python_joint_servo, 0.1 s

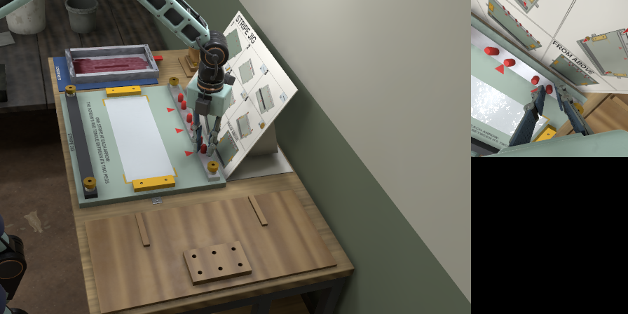R joints -18 59 -24 78 27 48 115, 620 36 53, 0 -1 -100, 79 -62 0, 25. Torso joints 428. Base. Camera 241 -1023 943, 32 71 -63, 94 -32 12
arm.servo_j([-0.319, 1.027, -0.413, 1.367, 0.464, 0.845, 2.011])
arm.gripper.move(0.025)
torso.move(0.428)
base.move(0.000, 0.000, 0.000)

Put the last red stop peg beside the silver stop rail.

arm.servo_j([-0.322, 1.012, -0.418, 1.371, 0.460, 0.857, 2.012])
arm.gripper.move(0.026)
